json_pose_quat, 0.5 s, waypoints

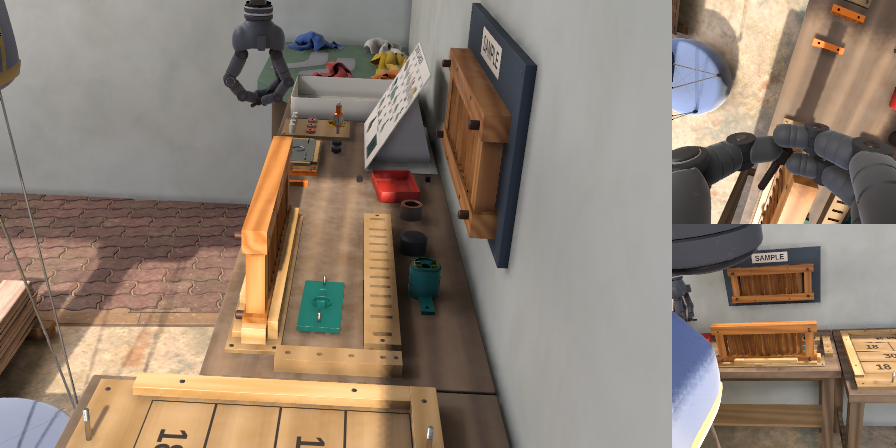R 672 186 236, 0 0 -100, 96 27 1, 0, tips 0 -13 158, 15 0 155, -15 13 160. Base. Camera 910 -1468 698, -3 91 -41, 100 5 4
{"arm": {"position": [0.672, 0.186, 0.236], "rotation": [0.000, 0.606, 0.795, 0.003], "gripper": 0.000, "thumb": [0.000, -0.013, 0.158], "index": [0.015, 0.000, 0.155], "middle": [-0.015, 0.013, 0.160]}, "base": [0.000, 0.000, 0.000]}

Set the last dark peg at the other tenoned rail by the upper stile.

{"arm": {"position": [0.657, 0.147, 0.258], "rotation": [0.000, 0.327, 0.945, -0.032], "thumb": [0.000, -0.001, 0.150], "index": [0.015, -0.003, 0.154], "middle": [-0.015, -0.003, 0.152]}}
